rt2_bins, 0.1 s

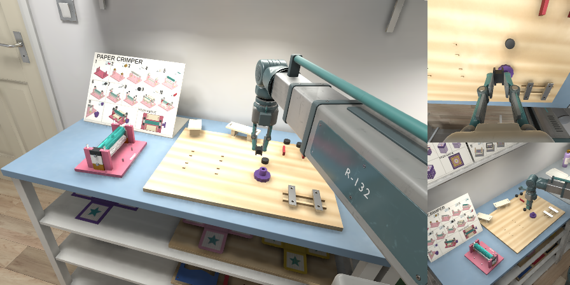R 272 -590 114, -1 0 -100, -100 -8 1, 20. Base. Camera 279 109 529, 17 -84 -52, -97 -23 5

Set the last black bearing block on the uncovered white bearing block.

0 147 127 130 128 128 145 255 128 128 128
